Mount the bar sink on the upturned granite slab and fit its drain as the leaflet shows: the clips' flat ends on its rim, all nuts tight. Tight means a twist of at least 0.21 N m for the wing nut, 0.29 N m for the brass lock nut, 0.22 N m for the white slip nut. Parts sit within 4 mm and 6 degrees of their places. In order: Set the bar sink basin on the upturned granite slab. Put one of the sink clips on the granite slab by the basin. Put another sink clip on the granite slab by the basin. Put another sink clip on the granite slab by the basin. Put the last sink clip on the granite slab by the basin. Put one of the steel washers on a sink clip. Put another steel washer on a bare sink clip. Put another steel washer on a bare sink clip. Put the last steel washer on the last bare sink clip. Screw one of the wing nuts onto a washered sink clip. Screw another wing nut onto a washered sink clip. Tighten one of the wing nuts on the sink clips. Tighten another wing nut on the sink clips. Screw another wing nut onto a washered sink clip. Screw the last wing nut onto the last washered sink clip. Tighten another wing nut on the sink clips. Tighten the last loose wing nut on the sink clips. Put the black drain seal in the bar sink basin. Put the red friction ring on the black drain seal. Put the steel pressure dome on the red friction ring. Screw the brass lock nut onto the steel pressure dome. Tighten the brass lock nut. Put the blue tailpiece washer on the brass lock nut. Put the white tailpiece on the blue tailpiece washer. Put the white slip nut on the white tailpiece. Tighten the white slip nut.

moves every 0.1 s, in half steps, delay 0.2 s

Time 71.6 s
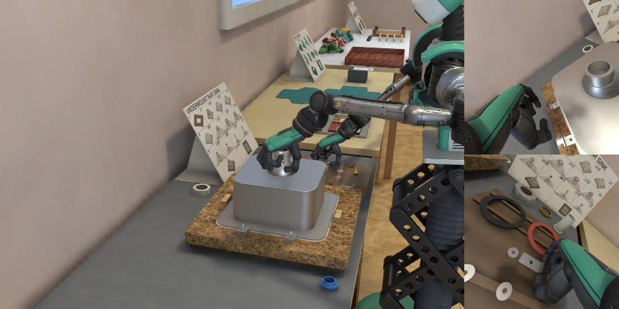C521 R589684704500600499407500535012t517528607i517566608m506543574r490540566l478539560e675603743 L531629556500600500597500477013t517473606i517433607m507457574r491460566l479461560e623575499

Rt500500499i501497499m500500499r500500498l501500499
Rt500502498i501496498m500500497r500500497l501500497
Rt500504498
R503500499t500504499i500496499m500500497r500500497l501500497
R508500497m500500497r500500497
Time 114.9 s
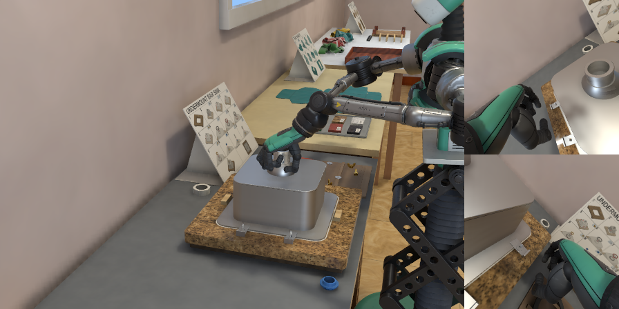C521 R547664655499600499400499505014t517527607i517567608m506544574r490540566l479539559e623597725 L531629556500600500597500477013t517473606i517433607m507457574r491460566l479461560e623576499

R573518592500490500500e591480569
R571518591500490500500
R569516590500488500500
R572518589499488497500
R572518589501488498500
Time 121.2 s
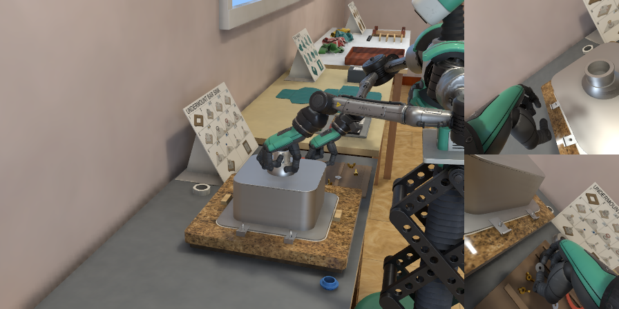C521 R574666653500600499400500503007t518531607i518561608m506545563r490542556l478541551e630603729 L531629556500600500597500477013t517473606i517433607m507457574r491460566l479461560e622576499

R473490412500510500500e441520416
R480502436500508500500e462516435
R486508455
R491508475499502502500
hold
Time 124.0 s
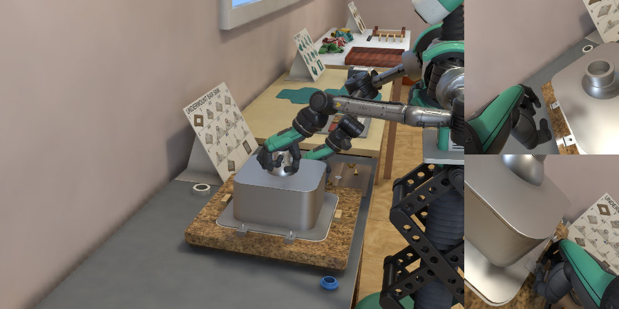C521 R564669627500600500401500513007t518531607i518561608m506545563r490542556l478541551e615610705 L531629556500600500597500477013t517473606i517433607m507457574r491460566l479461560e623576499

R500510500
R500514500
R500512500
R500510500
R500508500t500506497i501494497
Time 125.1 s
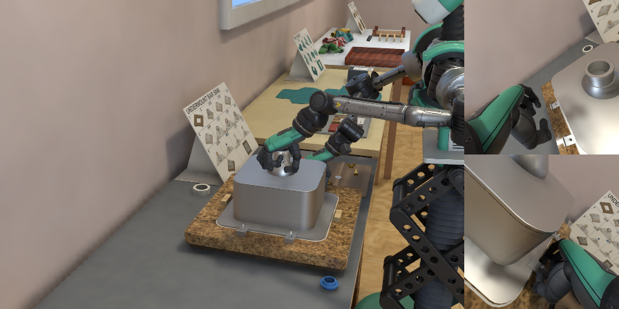C521 R564672627500600500401500513009t517529607i518562607m506545563r490542556l478541551e616612705 L531629556500600500597500477013t517473606i517433607m507457574r491460566l479461560e623576499

Ri499505500
Rm500500501r500500501
R500496500t500501500i500501500m500499505r500499504l500499504
R500492500m500498507l500499503
R500486500i500499500m500499507r500499507l500498506
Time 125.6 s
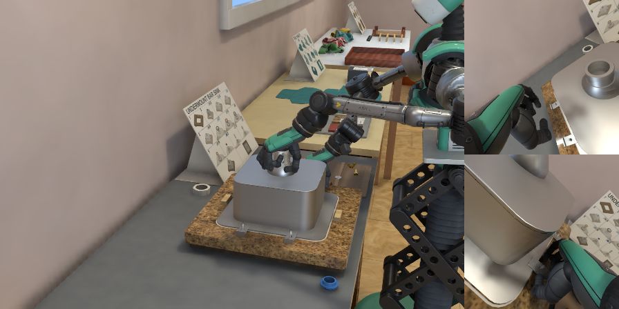C521 R564672627500600500401500513016t517526607i517568608m506544564r490542558l478541552e616612705 L531629556500600500597500477013t517473606i517433607m507457574r491460566l479461560e623576499

R500482500m500500506r500499505
R500474500r500499504l501499504e491486505
R501466503m500500503r500500502
R502458505
R503454508r500500501
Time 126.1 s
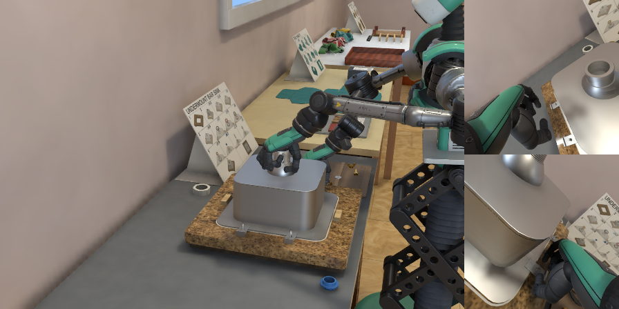C521 R564667627500600500401500513013t517527607i517567608m506543573r490540565l479539559e615609706 L531629556500600500597500477013t517473606i517433607m507457574r491460566l479461560e623576499

R502468505
hold
hold
R500500500
hold
R499496513 L502494512
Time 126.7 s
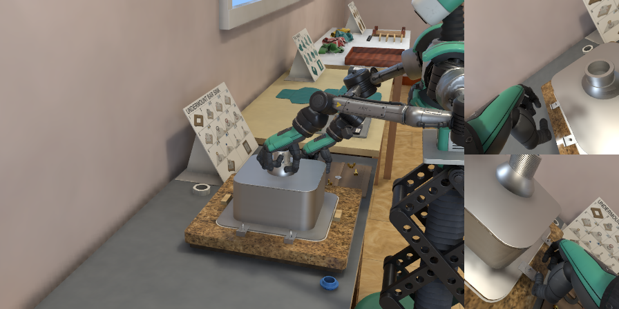C521 R565661628500600500401500513013t517527607i517567608m506543574r490540566l479539559e614607707 L531629556500600500597500477013t517473606i517433607m507457574r491460566l479461560e623576499

R497492533500502500500 L505484530
R493484560e520482547 L508470555
R491480581500504500500e528474563 L512460578500502500500
R491474598500506500500e540470572 L514452594
R493474607500506500500e549470576 L515452601500502500500
R495472610498506499500e556468574 L518456604500502500500
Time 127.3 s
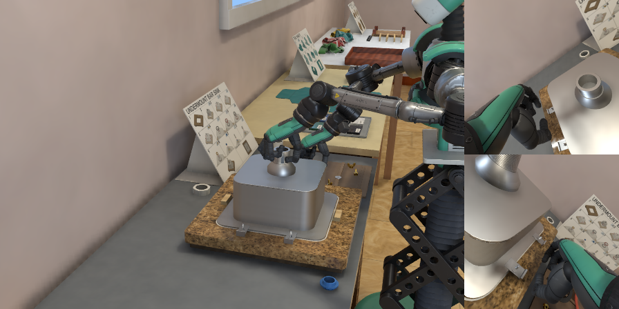C521 R563657641499600500401499515013t517527607i517567608m506543574r490540566l479539559e620603719 L533623568500600500597500476013t517473606i517433607m507457574r491460566l479461560e614575501

R496472611500506500500e560468570 L524472607
R498472611500508500500e564466565 L526486607500502500500
R502472613500508500500e569464558 L528500608500502500500
R507472611500508500500 L532518603500502500500
R512470610500506500500 L534536598500502500500
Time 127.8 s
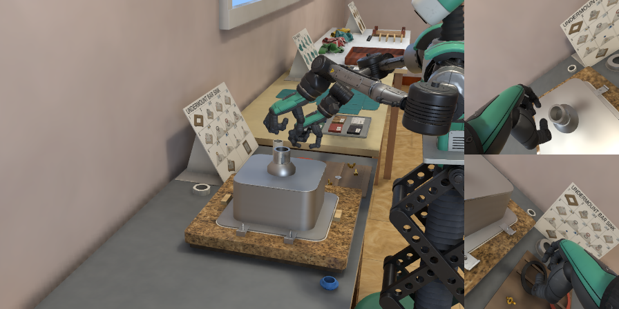C521 R562651668499600500402499521013t517527607i517567608m506543574r490540566l479539559e636595737 L538615594500600499597500475013t517473606i517433607m507457574r491460566l479461560e595571511

R516472610501506498500 L538552593
R521472610500506500500 L540560589500502500500e434504573
R526472607500508500500 L543564586500504500500e439508577
R531472605500508500500 L547562586e443514578
R538474604498506499500 L553564584e447526584
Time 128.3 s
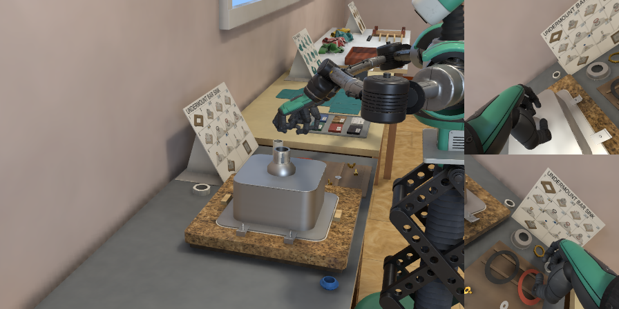C521 R566644696499600500404499526013t517527607i517567608m506543574r490540566l479539559e657586747 L547626618500600499596500473013t517473606i517433607m507457574r491460566l479461560e578571528

R541472603498506499500 L553562582e453528591
R545472602500508500500 L557564579500502500500e461534596
R551472598500508500500 L562564577e468538595
R554470597500506500500 L565564574e476540596
R557472594500506500500 L566564572502502501500e486544598
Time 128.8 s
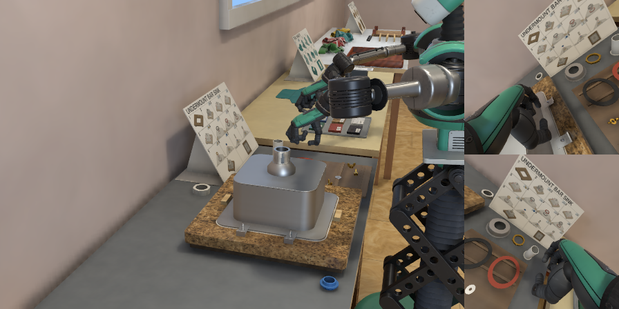C521 R576637722499600500405500533013t517527607i517567608m506543574r490540566l479539559e680578749 L560642639500600499596500472013t517473606i517433607m507457574r491460566l479461560e566579551

R559472595500506500500 L569562571e495548597
R561474594501508498500 L570564567500502500500e504550597
R556478585500506500500 L573564566500502500500e511552595
R548488569500506500500 L571564565500502500500e521552593
R536500551 L568560562e527550584
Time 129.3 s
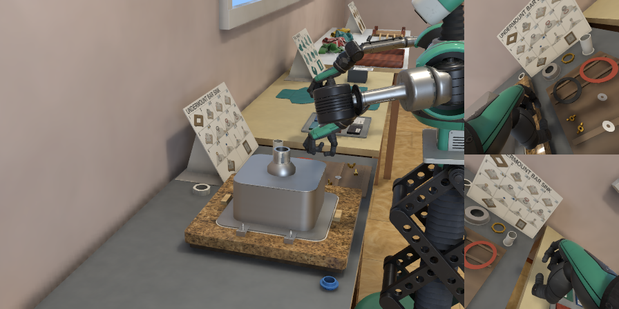C521 R590630745500600500407500538013t517527607i517567608m506543574r490540566l479539559e699571744 L577658656500600499596500470013t517473606i517433607m507457574r491460566l479461560e566590576

R523506533 L560554554500502500500e529544572
R515510521 L550546542e527536556
L536534528
L519520516
R499500497500502500500 L508508507
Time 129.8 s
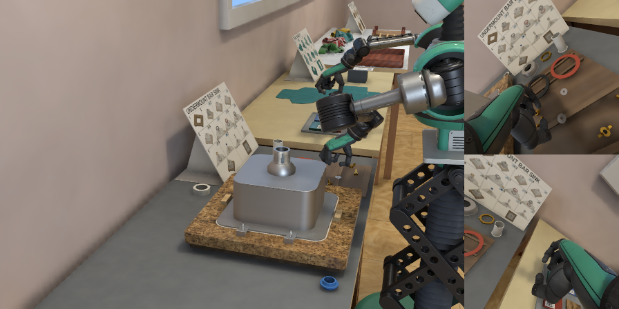C521 R598631756500600500408500540013t517527607i517567608m506543574r490540566l479539559e704569742 L592672670500600499595500469013t517473606i517433607m507457574r491460566l479461560e573601593

L502502501
hold
hold
L502508501
L501516503502502501500
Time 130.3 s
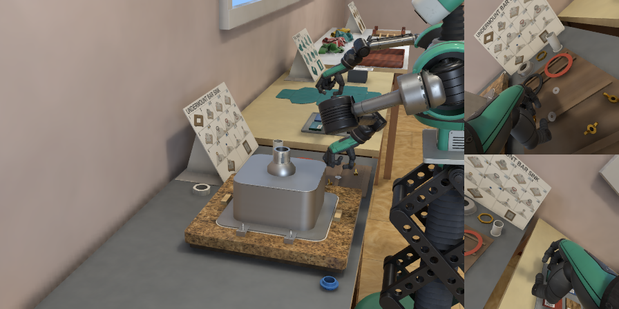C521 R597631756500600500409500540013t517527607i517567608m506543574r490540566l479539559e704569742 L594674671500600499595500469013t517473606i517433607m507457574r491460566l479461560e573602594

L503520503
L501522503
L502534501501500498500
L501546498
L499542497e509514506
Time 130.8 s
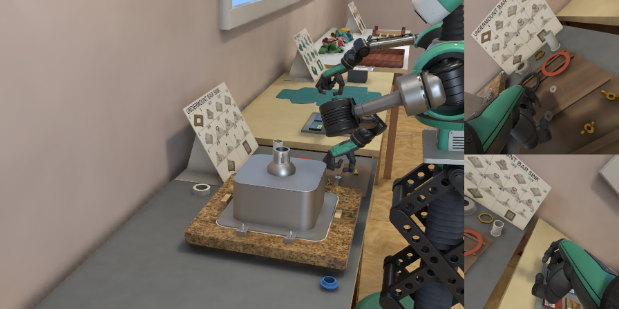C521 R597631756500600500409500540013t517527607i517567608m506543574r490540566l479539559e704569742 L594678672499600500595501468013t517473606i517433607m507457574r491460566l479461560e575605595

L501526498
L500510500
hold
L500502500i500500501
hold
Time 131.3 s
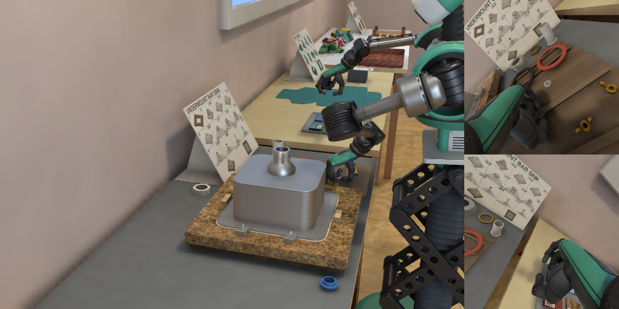C521 R598631756500600500409500540013t517527607i517567608m506543574r490540566l479539559e704569742 L594685672500600500595500468013t517473606i517433607m507457574r491460566l479461560e576607595

hold
L500494500
L500488500t500498500i500502501
L498488499t500495500i500505500
hold
L500498500i501505500
Lt500503500i500501500
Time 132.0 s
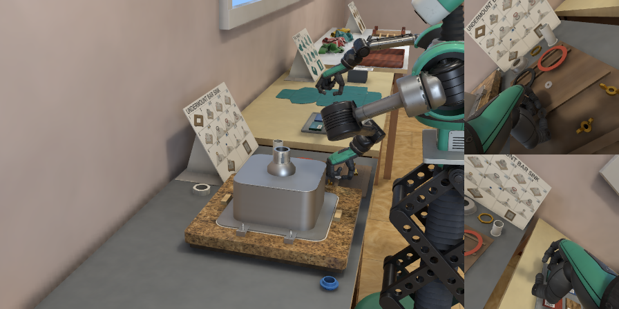C521 R597631756500600500409500540013t517527607i517567608m506543574r490540566l479539559e704569742 L594684672500600500595500468008t517470606i518436608m507457574r491460566l479461560e575606595

Lt500501499i500502499m500500499r499500499l500500499
Lt500499499i500502498m500500497r500500497l500500497
L500496500i501503499r500500497
L500492500m500500497r500500497l500500497
L500486500i500502500m500500497r500499498l500499498
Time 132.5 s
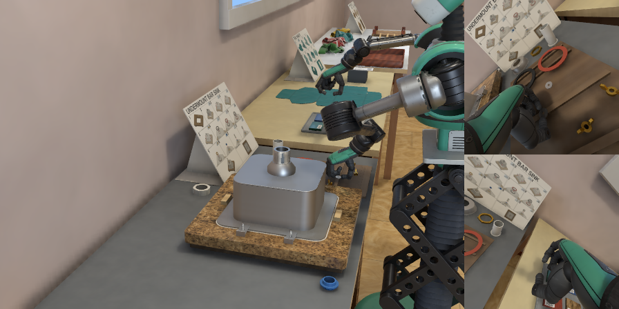C521 R597631756500600500409500540013t517527607i517567608m506543574r490540566l479539559e704569742 L594684672500600500595500468007t517470606i518439607m507457572r490460564l479461558e575606595

L500482500t500498499i500503499r500499498
L500474500m500499498l500499499
L500468500
L500468500
L500476500
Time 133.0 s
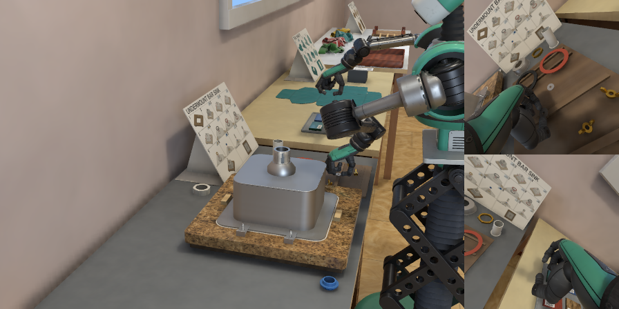C521 R597631756500600500409500540013t517527607i517567608m506543574r490540566l479539559e704569742 L594679672500600500595500468007t517469606i518439608m507456569r490459561l479460555e574604594

L501486498
hold
hold
hold
L478514506e499494502
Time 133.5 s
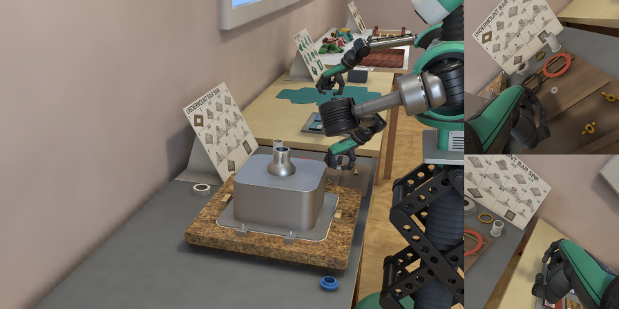C521 R597631756500600500409500540013t517527607i517567608m506543574r490540566l479539559e704569742 L594675672500600500595500468007t517469606i518439608m507456568r490459561l478460555e574603594

L454528512497500501500
L438538514
R500500500 L445542513
L463534507t500498499
L486524503i501504499m500500499r499499499l500500499
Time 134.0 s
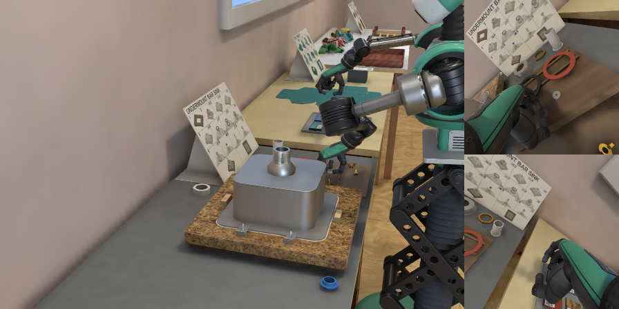C521 R597631756500600500409500540013t517527607i517567608m506543574r490540566l479539559e704569742 L584682674500600498595500468007t517469606i518439608m507456568r490459561l478460555e574603594

L500514500t500497498i501504498m500500498r499499498
L502508501t500498499i500503499m500500499r500500499
L501506498t500499500i500501500m500500501r501500500
Lt500501500i500500499r501501501l500500501
Lt500502500i500499500
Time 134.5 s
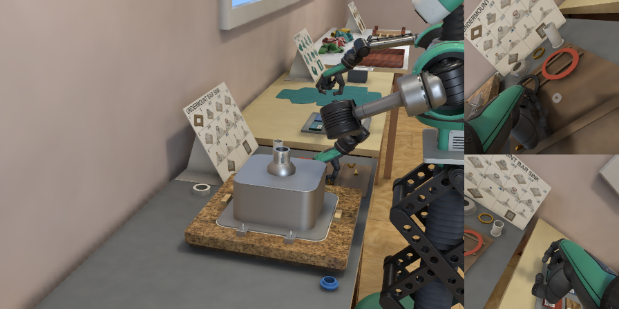C521 R598631756500600500409500540013t517527607i517567608m506543574r490540566l479539559e704569742 L582685675500600499595500468006t517469607i518438608m507456567r490459560l478460554e575605594

Lt500503501i500498500
Lt500504500i500497500
Lt500506501i499495500
Lt499507501
Lt500507501i500498500
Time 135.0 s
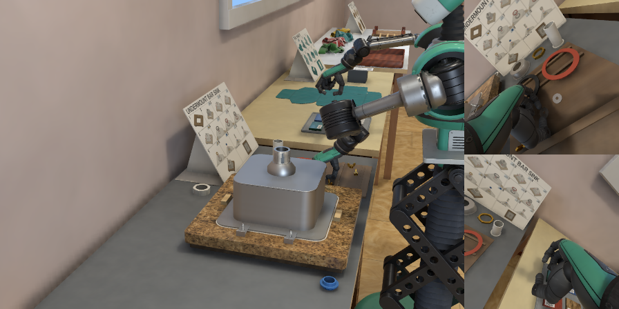C521 R597631756500600500409500540013t517527607i517567608m506543574r490540566l479539559e704569742 L582685675500600499595499469009t518469605i518435608m507456568r491459561l478460555e575605594

Lt500507501
hold
Lt500503501m500501506r499500506l501501505
Lt500501500i500502499r499500505l501501504
Lt500498500i500504499m500500501r499500501l501500501
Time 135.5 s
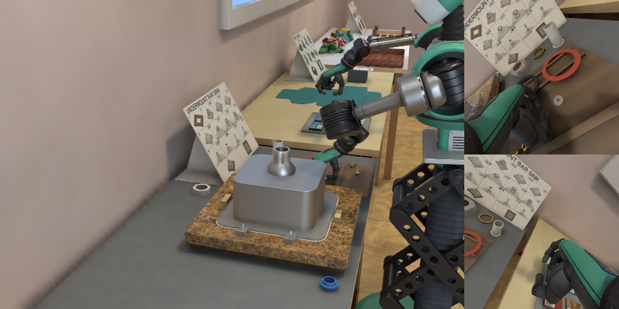C521 R597631756500600500409500540013t517527607i517567608m506543574r490540566l479539559e704569742 L581685675500600499595500469014t518474606i518433607m507456570r491460562l478460556e575605594

Lm500500497r500500497l501500497
Lt500501501i500498501m500500501r500500501l500500501
L502502501t500503502r500500502l500500502
L504500501l500500502
L505500504t500504502i499497501r500500501l500500501
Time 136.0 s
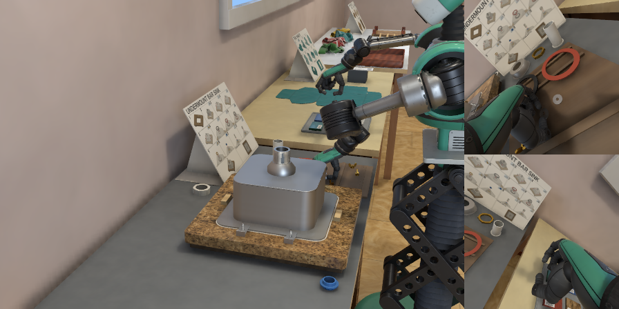C521 R598631756500600500409500540013t517527607i517567608m506543574r490540566l479539559e704569742 L582685675500600499595500468010t517471605i518435607m507457573r490460565l479461559e575605594

L507500505t500504502
L507500503t500504502i499498501
L508502501t501504502
Lt501501501i500502500
Lt501497501i500505500
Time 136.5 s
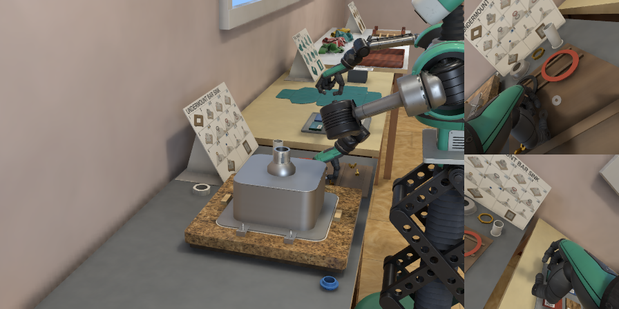C521 R597631756500600500409500540013t517527607i517567608m506543574r490540566l479539559e704569742 L582685676500600499595500468012t516472606i517432608m507457574r490460566l478461560e575605595

Lt501497500i501505500
Lt501497500i501505500
Li501505500
L500502500i500503500
Lt501498501i500499500
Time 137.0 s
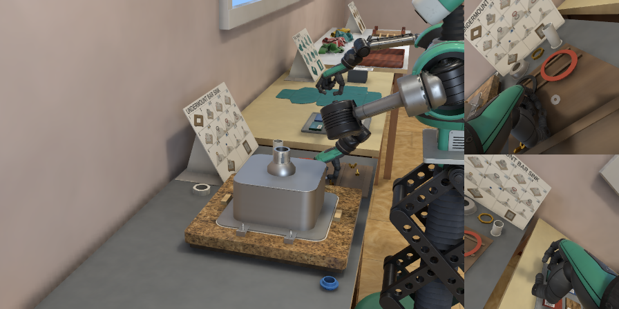C521 R598631756500600500409500540013t517527607i517567608m506543574r490540566l479539559e704569742 L583685676500600499595500468005t517468606i518438608m507457574r490460566l478461560e575605595

Lt500497501
Li500499500
Lt500497501
Lt501501501
Lt501500500i500503499m500500499r500500499l500500499
Lt501499499i501504498m500500497r500500497l501500497
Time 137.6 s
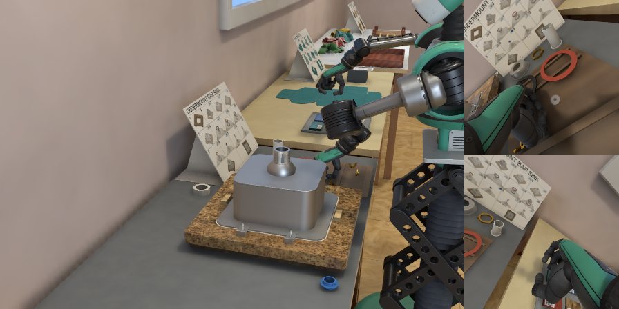C521 R598631756500600500409500540013t517527607i517567608m506543574r490540566l479539559e704569742 L583685676500600499595500468002t517464606i518437608m507457574r490460566l478461560e575605595

L500500500
L501496498i500504498m500500497r500500497l501499497e497492503
L501488498t500499500i500503499m500500497r500500497l500500498
L500480500m500500497l500500498
L500472500t500499500i500501500m500500497r500500497l500500498
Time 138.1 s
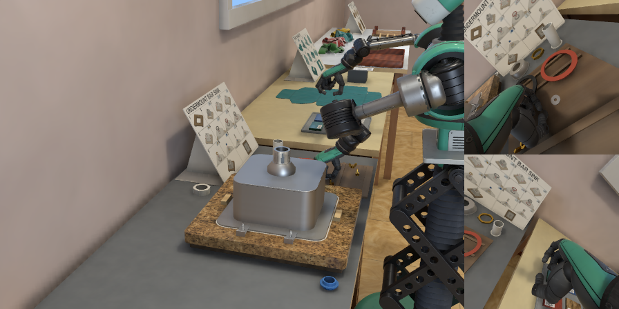C521 R598631756500600500409500540013t517527607i517567608m506543574r490540566l479539559e704569742 L583684676500600499595500468000t518463605i519442606m507457570r490460562l479460556e575604595

L500468500t500502502i500499502m499500506r500500505l500500504
L500470500t500500501i500500501m499500506r500500505
L500476500i500500501m500499506r500500505
Li500501500m500499501
Lm500500501
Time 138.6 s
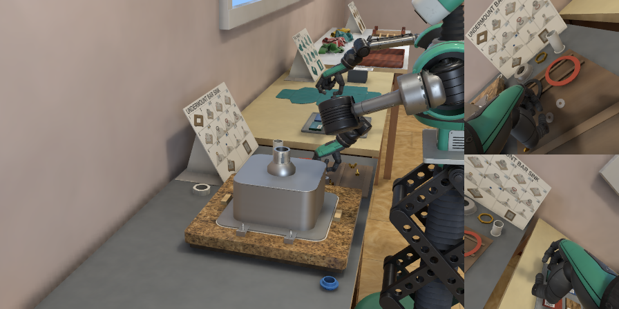C521 R598631756500600500409500540013t517527607i517567608m506543574r490540566l479539559e704569742 L583678676500600499595500468000t518463606i519442607m506457574r490460565l479461559e573602594

hold
Lt500498499i500502499m500500499r500500499l500500499
L499498497t500501500i500500499
L497498497t499506501i499494500m500500499l501500500
L495498496503500499500t499511502i499490501m500500501r500500501
L495498496i499491501
Ll500500501
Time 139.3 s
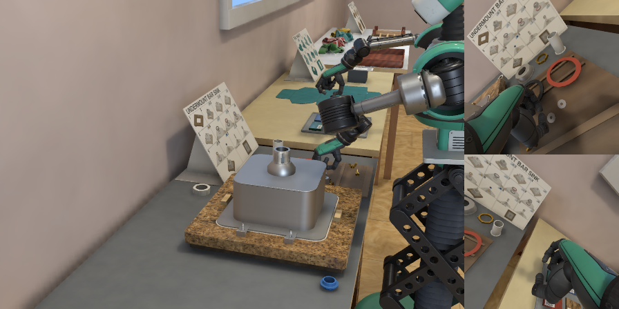C521 R598631756500600500409500540013t517527607i517567608m506543574r490540566l479539559e704569742 L583677675500600499595500468002t518466606i518440607m506456573r490460565l479461559e573601593

Lt500502499
Lt500501499
L502500501500498500500
hold
hold
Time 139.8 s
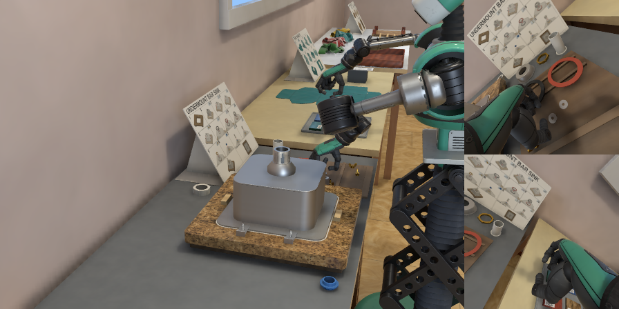C521 R598631756500600500409500540013t517527607i517567608m506543574r490540566l479539559e704569742 L582677675500600500595500469013t517473606i518433608m506457574r490460566l479461560e572601593

L507512503499500502500
L513526505497498501500
L514536503
L504536501
L500530500
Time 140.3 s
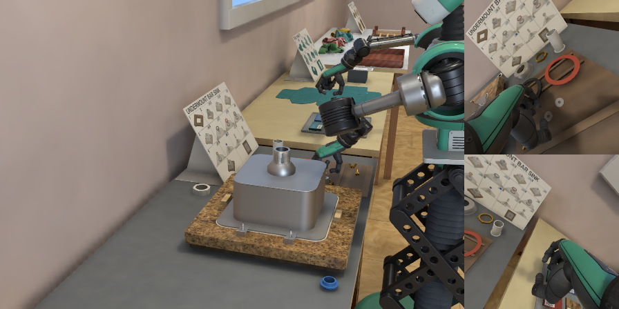C521 R598631756500600500409500540013t517527607i517567608m506543574r490540566l479539559e704569742 L584681676500600499595500470013t517473606i518433608m506457574r490460566l479461560e575604595

L498520499
L501510498
hold
L499510497499500502500
hold
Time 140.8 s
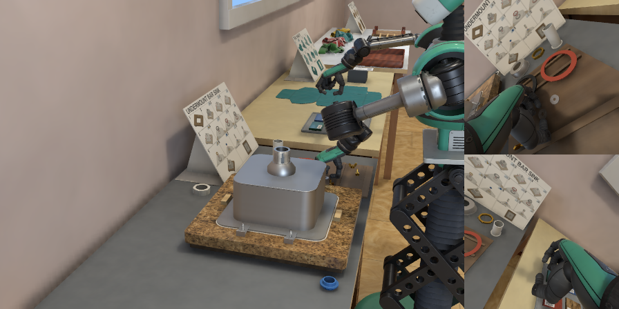C521 R598631756500600500409500540013t517527607i517567608m506543574r490540566l479539559e704569742 L584685676500600499595499470013t517473606i518433608m506457574r490460566l479461560e576606595

L499508497
hold
L501506498t501500501
L501502498
L503500499
Le500494504
L502506501
L500508500t501501500
hold
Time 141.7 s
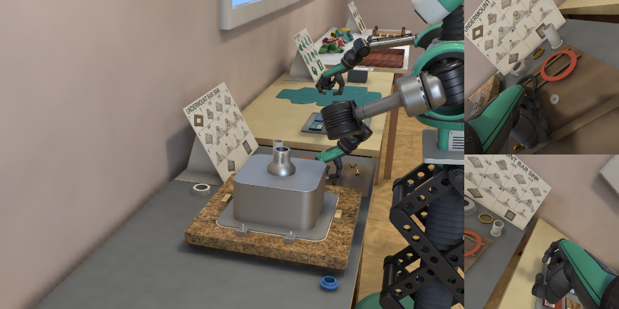C521 R597631756500600500409500540013t517527607i517567608m506543574r490540566l479539559e704569742 L584684676500600499595500470013t517473607i518433608m506457574r490460566l479461560e576605596

L501508498
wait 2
L501504498
L501502498t501497500i500503500
Lt500495500i500505500
Lt500495500i500505500
Li500505500
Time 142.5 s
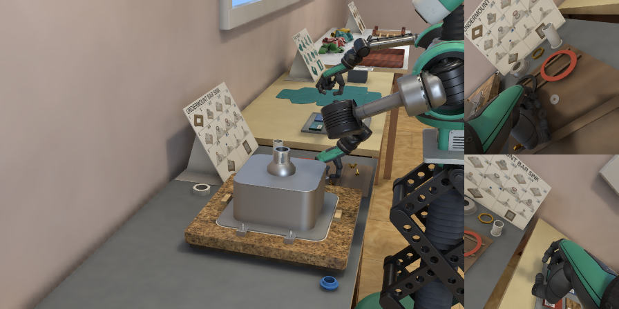C521 R598631756500600500409500540013t517527607i517567608m506543574r490540566l479539559e704569742 L584684676500600499595499470012t517473607i518434608m506457574r490460566l479461560e576605596

Li501505500
Lt501498500i501505500
Lt500498500
Lt500497500i500502500
Lt500497500
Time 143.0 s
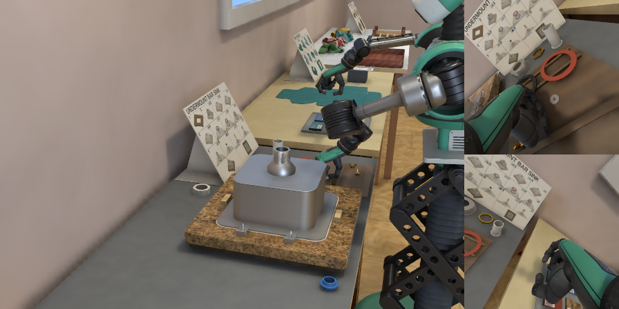C521 R598631756500600500409500540013t517527607i517567608m506543574r490540566l479539559e704569742 L584685676500600499595500470003t518468607i519442608m506457574r490460566l479461560e576605596

Lt500496500
Lt500499499i500502499r500500499l500500499
Lt501498498i501504498m500500497r500500497l500500497
hold
L500496500m500500497r500500497l501500497
